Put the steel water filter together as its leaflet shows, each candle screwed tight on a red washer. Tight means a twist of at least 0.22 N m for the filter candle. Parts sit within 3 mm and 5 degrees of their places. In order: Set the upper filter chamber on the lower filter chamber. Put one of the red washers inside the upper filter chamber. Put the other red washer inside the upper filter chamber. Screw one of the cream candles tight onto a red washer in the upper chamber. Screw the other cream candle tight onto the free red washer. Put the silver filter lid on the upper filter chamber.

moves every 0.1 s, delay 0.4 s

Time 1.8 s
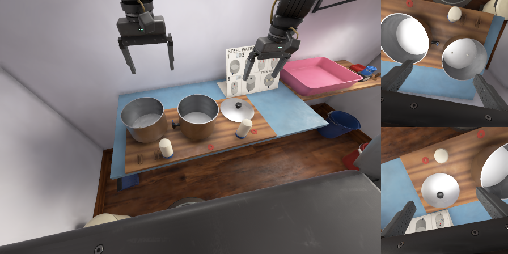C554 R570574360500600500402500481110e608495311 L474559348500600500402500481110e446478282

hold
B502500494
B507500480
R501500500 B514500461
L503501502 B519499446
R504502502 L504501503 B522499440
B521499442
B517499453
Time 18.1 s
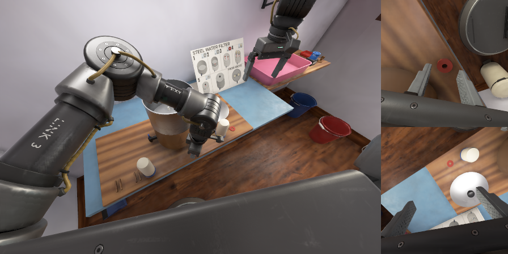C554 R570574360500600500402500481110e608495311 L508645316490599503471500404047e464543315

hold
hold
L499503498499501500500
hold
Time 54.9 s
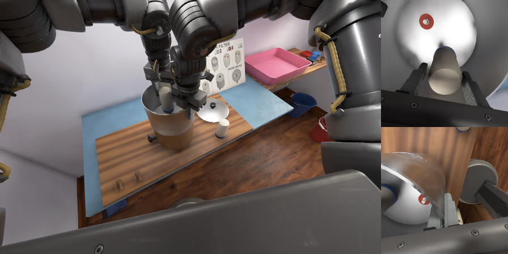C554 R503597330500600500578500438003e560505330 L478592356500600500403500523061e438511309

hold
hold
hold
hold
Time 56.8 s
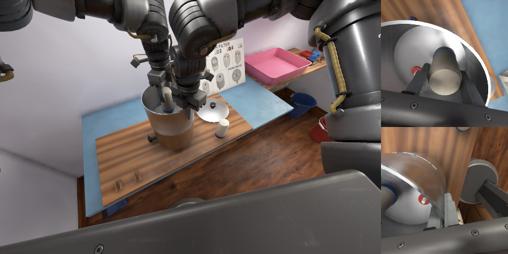C554 R503597331500600500578500437003e561505330 L478593356500600499550500587051e442503305

L500500501500560501500e501501501
R499498498 L499500501500560500500e501500500
L500500501501559500500e502500500
L500500501501560500500e502500499
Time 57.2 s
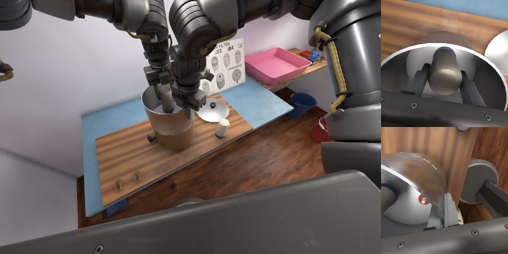C554 R503597331500600500578500437003e561505330 L478593356500600499597500522051e442503304

R500498498500499501500 L501499501501560501500e502501500
L501499501501559501500
L501499500501560500500e501500501
R499498499 L500499500501558500500e499501501
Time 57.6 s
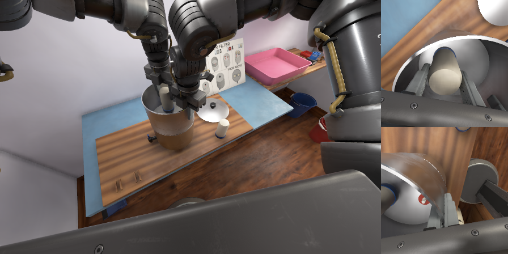C554 R503597331500600500577500436003e561505330 L478593356500600499581499442051e442502304

L500499500501553500500e500501501
L500499500501544500510e501499500
R499498499 L501499500501528500500
hold
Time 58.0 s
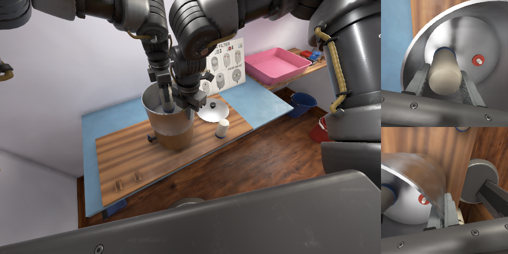C554 R503597330500600500577500436003e560505330 L478593356500600499512499401051e442503304

hold
L500500499500497500500
L500500499500483500500
L500500499500467500500
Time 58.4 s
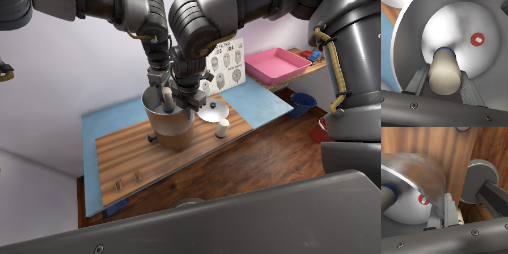C554 R502597330500600500577500437003e560505330 L478593356500600500470500404061e443502304

L500499500501453500500
L499500500500444501500
L499500499500441500500
L500500499500440500500
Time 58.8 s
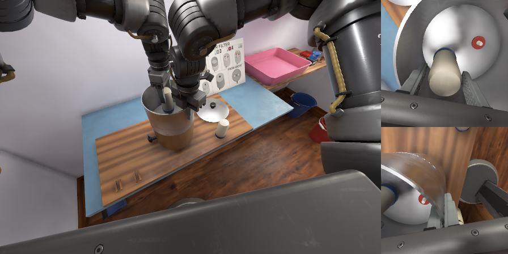C554 R502597330500600500577500437003e560505330 L478593356500600500492500400061e442504305

L500499500500441500500
L500500499500441500500e499507504
L500500499500441500500e500501501
L500500499500441501500e501500500
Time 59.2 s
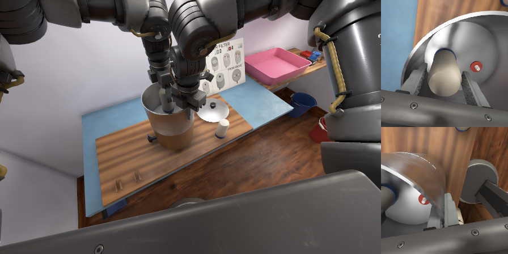C554 R502597330500600500577500437003e560505330 L478593356500600500566500425061e439509308

L500500499500440500500e501500500
L500500499500440500500e501499499
L500499499500440500500e500500500
L500499500500441500500e500501501
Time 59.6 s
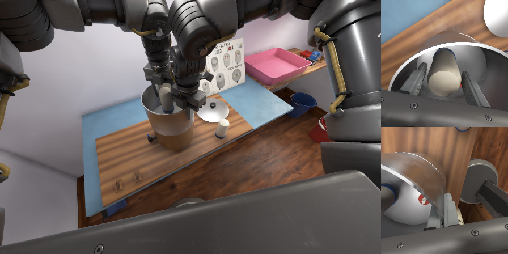C554 R502597330500600500577500437003e560505330 L478593356500600500600500498061e438511309

L500500500500440500500e500500500
L500500499500441500500e500498499
L500499499500441500500e499500500
L500499499500441500500e499501501
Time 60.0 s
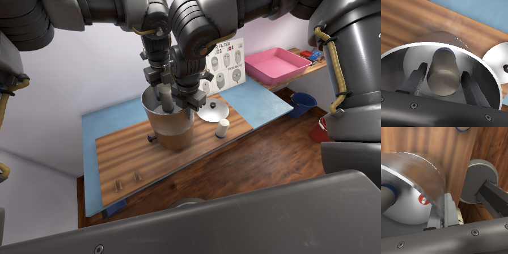C554 R502597330500600500577500437003e560505330 L478593356500600500568500573061e438511309

L500500500500440500500e500500500
L500500500500440500500e501499500
L500500499500441500500e500500500
L500500499500442500500e500500500
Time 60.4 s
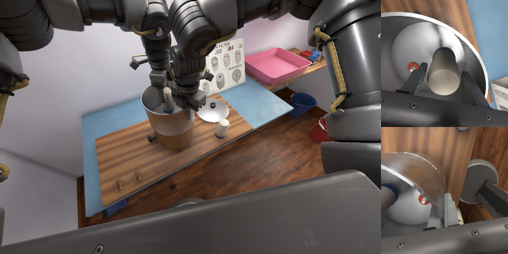C554 R502597330500600500578500437003e560505330 L478593356500600500492500600061e438510309

L500500499500447500500
L500499500500456500500e499503502
L500499500500473500500
L500499499500489500500
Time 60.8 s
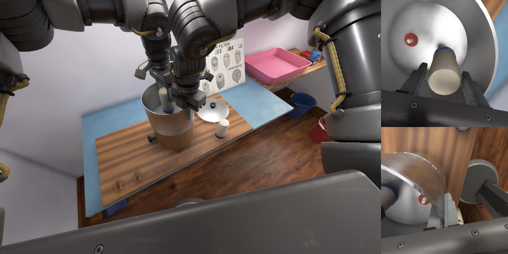C554 R502597330500600500578500437003e560505330 L478593356500600500421500562061e438510309

L500500499
hold
L500500500500500500484
hold
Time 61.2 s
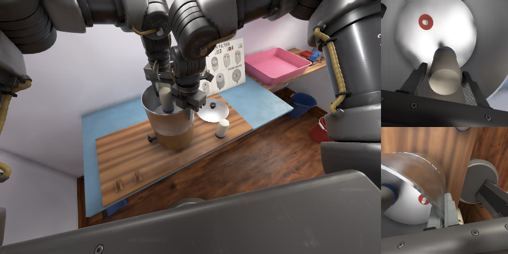C554 R502597330500600500578500437003e560505330 L478593356500600500403500524061e438511309

L500499499
hold
hold
hold
L500499499500503500500
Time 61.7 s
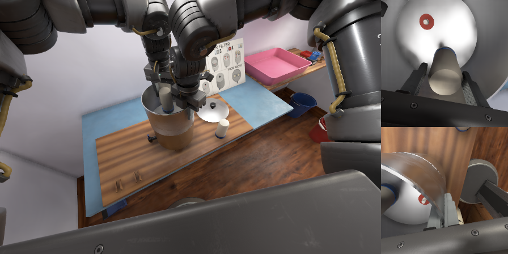C554 R502597330500600500578500437003e560505330 L478593356500600500403500524051e438512309

L500499499500517500500
L501499499500533500500
L501499499500547500500
L500499499500556500500e506487493
L500499499500560500500
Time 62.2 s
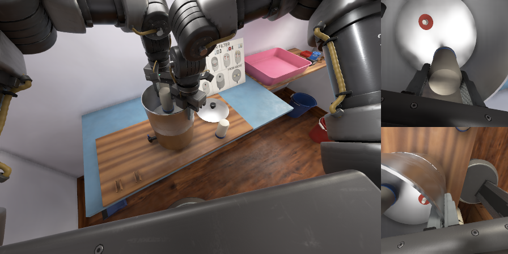C554 R502597330500600500578500437003e560505330 L478593356500600500405500532051e438511309

L500499500500560500500
L500499500500559500500
L499499500500559500500
L499499500501560500500e505492495
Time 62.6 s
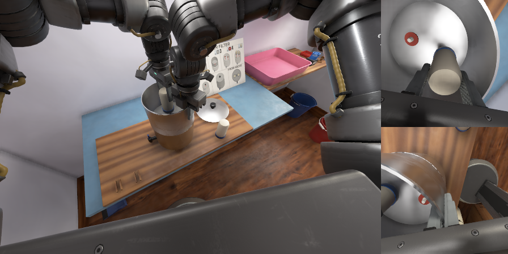C554 R502597330500600500578500437003e560505330 L478593356500600500451501587051e440507307

L499499500501559500500e503496497
L499499501501560500500e502499499
L499499501501559500500e501501501
L500499501501560500500e500501501
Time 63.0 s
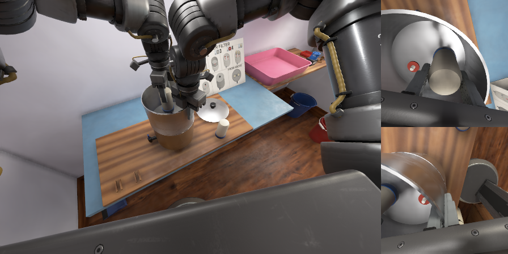C554 R502597330500600500577500437003e560505330 L478593356501600499531501595051e442503305

L500499501501560500500e501500501
L500499501501560500500e502499500
L500499501501559500500e501500500
R499498498 L500499501501559500500e501500500
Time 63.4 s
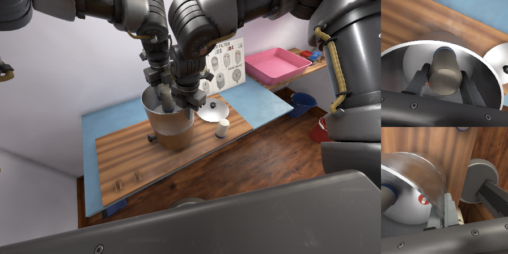C554 R502597330500600500577500436003e560505330 L478593356500600499591500541051e442503304

L500499501501559500500e500501501
L500499501501559500500e500500500
L501499500501559500500e501499500
L501499500501560500500e501499500
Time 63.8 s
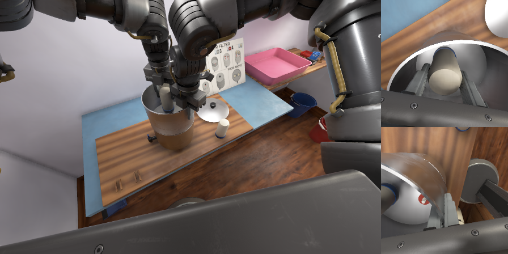C554 R502597330500600500577500436003e560505330 L478593356500600499591500459051e442503304

R499498499500499501500 L501499500501559500500e500500500
L501499500501553500500
R499498499 L502499500501545500510e499501500
L502499500501527500500
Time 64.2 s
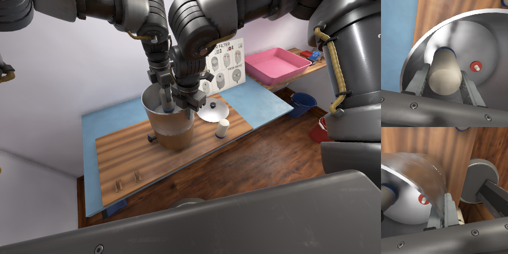C554 R502597330500600500577500436003e560505330 L478593356500600499532499405051e442503304

hold
hold
L500499499500500500500
hold
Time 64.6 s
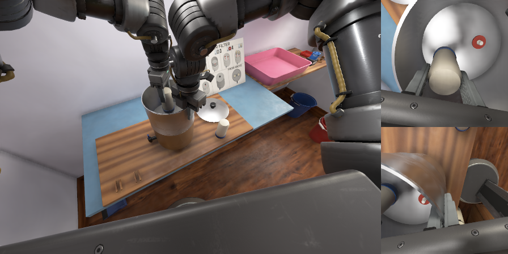C554 R502597330500600500577500436003e560505330 L478593356500600500472500404056e442503305

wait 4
R499497499
hold
R499497499
hold
hold
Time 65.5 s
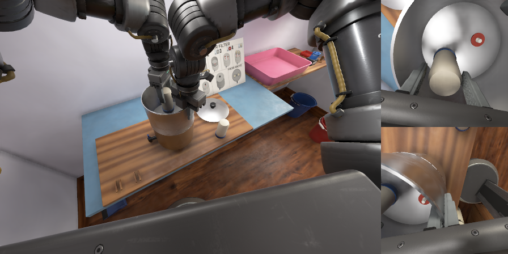C554 R502597330500600500577499436003e560505330 L478593356500600500470500405061e442503304

L500500499500483500500
L500500499500465500500
L500500500500451500500
L500500499500445500500
L500499499501442500500
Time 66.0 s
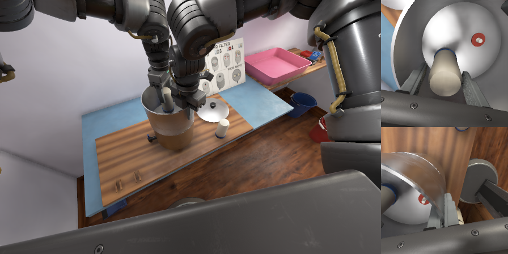C554 R502596330501600499577499436003e560505330 L478593356500600500477500403061e442503305

L499499499500441500500
L499500499500440500500e497510506
L500500499500440500500e499505503
L501500499500441500500e501501501
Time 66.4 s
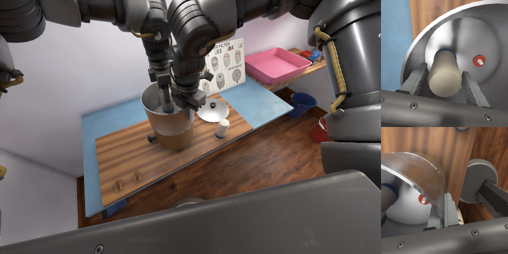C554 R502596330501600499577499436003e560505329 L478593356500600500549500413061e439508307

L500499499500440500500e502499500
L500499499500440500500e501500500
L500499499500440500500e500500500
L500500499500440500500e500500500
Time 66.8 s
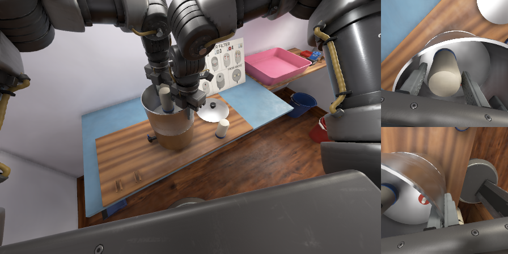C554 R502597330501600499577499436003e560505330 L478593356500600500597500477061e438510309

L500500499500441500500e500501501
L500500499500441500500e500501501
L500499499500440500500e500500500
L500499499500441500500e501498499
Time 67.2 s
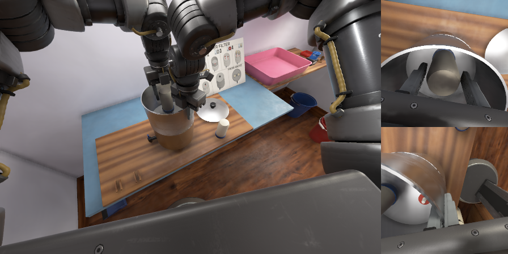C554 R502596330501600499577499436003e560505329 L478593356500600500582500557061e438510309

L500499499500441500500e500500500
L500500499500441500500e500501501
L500500499500440500500e500500501
L500500500500440500500e500499500
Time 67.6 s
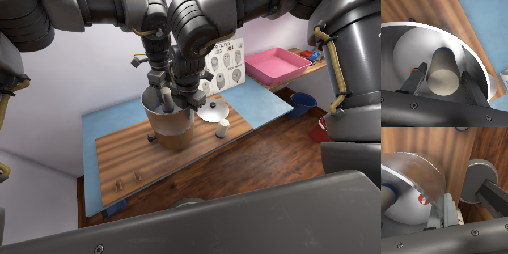C554 R502596330501600499577499436003e560505329 L478593356500600500513500599061e438510309

L500499500500441500500e501499500
L500499499500447500500
L500499499500455500500e500500500
L499500499500472500500
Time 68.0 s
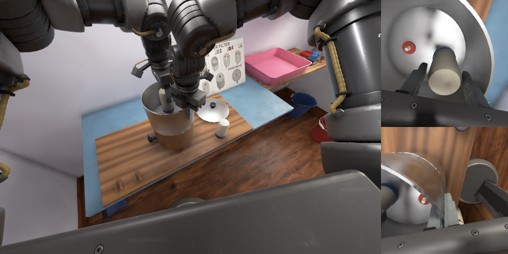C554 R502597330501600499577499436003e560505330 L478593356500600500436500577061e438511309

hold
hold
hold
L500499499500500500484
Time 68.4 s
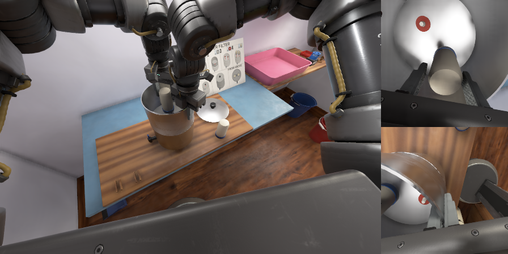C554 R502597330501600499577499436003e560505330 L478593356500600500403500526061e438511309

hold
hold
hold
hold
hold
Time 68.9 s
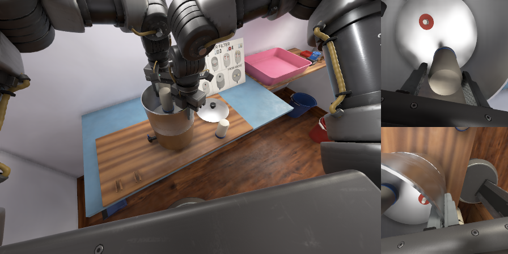C554 R502597330501600499577499436003e560505330 L478593356500600500403500524051e438511309

L500500499500509500500
L500500499500525500500
L501500499500540500500e505490495
L501500499500551500500
L500500499500557500500
L500500499500559501500
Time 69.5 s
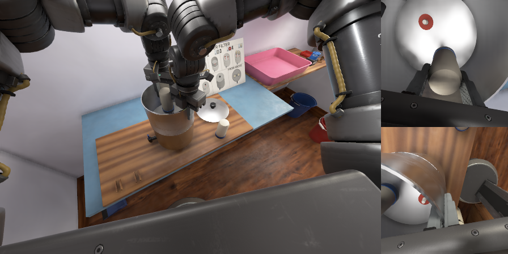C554 R502597330501600499577499436003e560505330 L478593356500600500405500532051e438510309

R500498500 L500500499500558501500e510487491
L500500500500557500500
R500497499501498501500 L500500500500558500500e503496497
R500497499 L500500500501558500500e499501501
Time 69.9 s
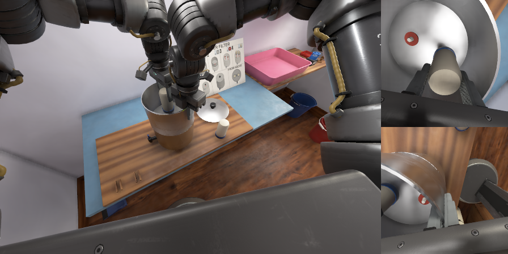C554 R502597330501600499577499436003e560505330 L478593356501600500450501586051e440506306

L499500500501559500500e500501501
R500498499 L500500500501558500500e502500500
L500500500501558501500e502501501
L500500501501558501500e502501501
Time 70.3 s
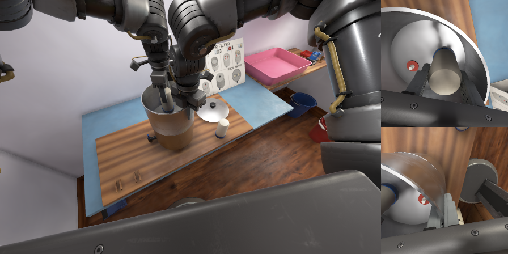C554 R502597330501600499577499436003e560505330 L478593356500600499528501596051e442503305

L500500501500558501500e503500500
R501497499 L500500500500558500500e503500500
L501500500500558500500e502500500
L501500500501558501500e502500500
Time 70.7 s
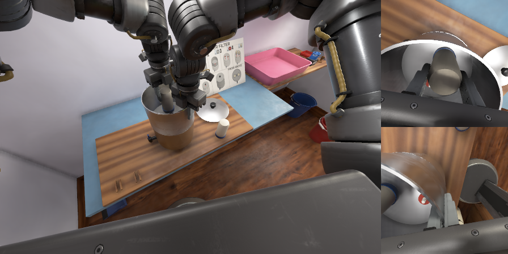C554 R503597330500600499577499436003e561505330 L479593355500600500589500546051e442503305

R500498499501498501500 L501500500501558501500e503500500
L501500500501559501500e502500500
L501499500501559500500e502500500
L501499500501559500500e501500500
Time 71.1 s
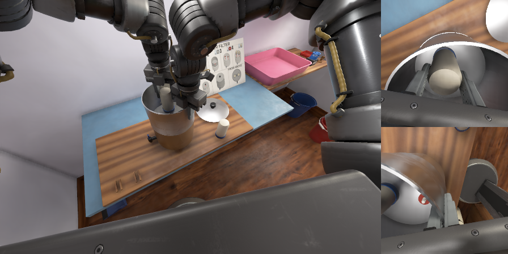C554 R503597330500600499577499436003e561505330 L479593355500600499594499467051e442503304

L501499500501553500500
L502499500501545500500e501500500
L502499500501535500500
L502499500501526500500e500501501
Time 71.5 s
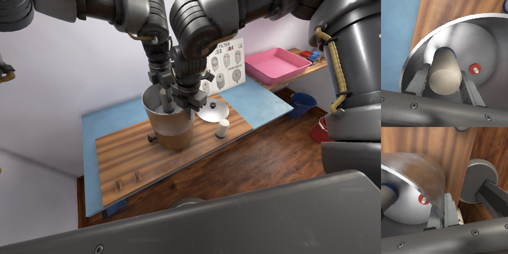C554 R503597330500600500577500437003e561505330 L478593355500600499540499408051e442503304

L501499500500517500500
L501499499
L501499499501505500500
hold
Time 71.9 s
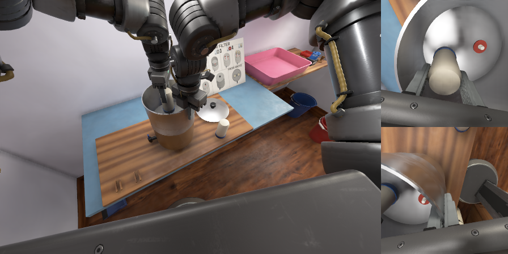C554 R503596330501600500577499437003e561505330 L478593356500600500483500401051e443502304

hold
L500499499500501500510
hold
hold
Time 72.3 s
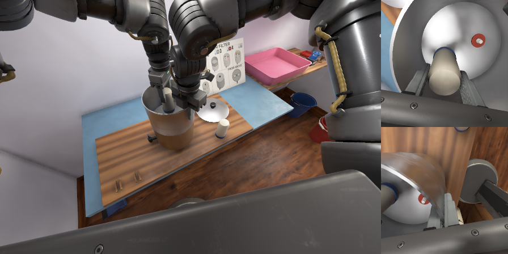C554 R503597330501600500577499437003e561505330 L479593356500600500473500404051e443502304

hold
R500497499501499501513
hold
hold
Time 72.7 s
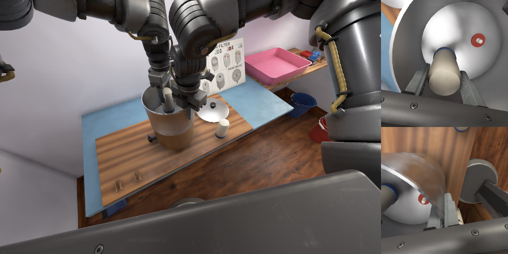C554 R503597330501600500578499437003e561505330 L479593356500600500473500404061e443502304

hold
R500501501
hold
L500500500
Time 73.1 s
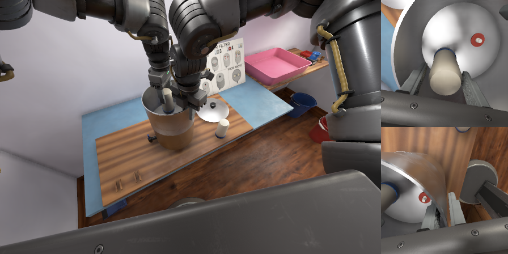C554 R503596330500600500578500438016e561505330 L479593356500600500472500404061e443502304

hold
hold
hold
hold
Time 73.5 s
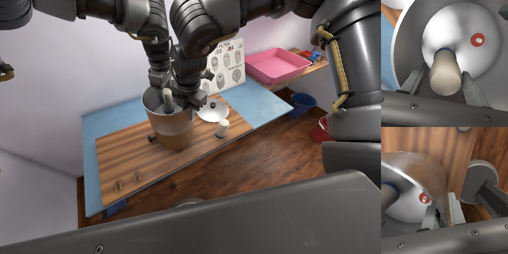C554 R503596330500600500579500438016e561505330 L479593356500600500472500404061e443502304

R500501500
hold
R501501500
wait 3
R499491500 L500492500
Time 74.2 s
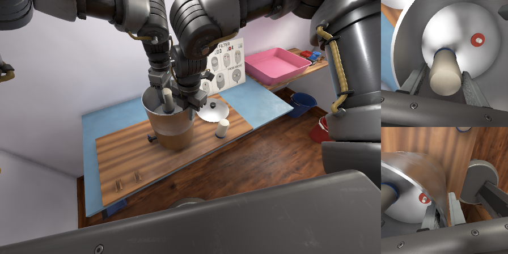C554 R503596330500600500579500438016e561505330 L479593356500600500472500404061e443502304

R500481500 L500483500
R500466500500499500500e506477486 L500469499
R502455499500496500500e508471481 L499461499
R507451501500486500500e512469478 L494459501
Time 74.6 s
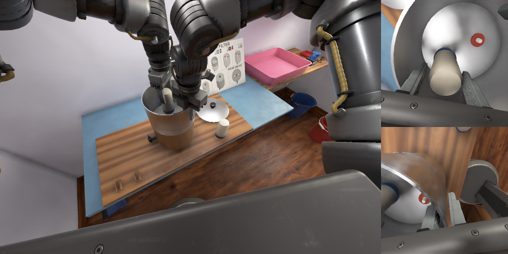C554 R503595330500600500579500438016e561504329 L479592356500600500472500404061e443502304

R514455504500476500500 L488464504501498500500
R524468508499470500500 L486475506502489498500
R533482512499468500540 L487485507504479495460
R541500514500465499540 L487493507506468492460
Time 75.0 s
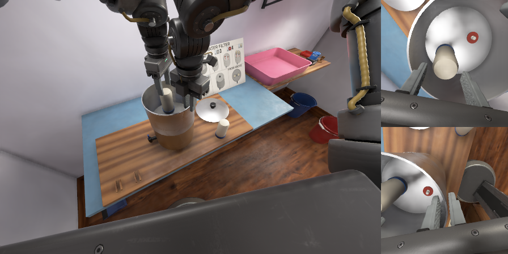C554 R504580331500600501583501444016e565494323 L478579356500600500472500404061e445495299

R545513516500461499540 L486495508507461490460
R544525514500459500540e535510502 L486499508506458488470
R541531513500458500528 L487502508505458486500
R539538512500457500500 L488506507504458485500
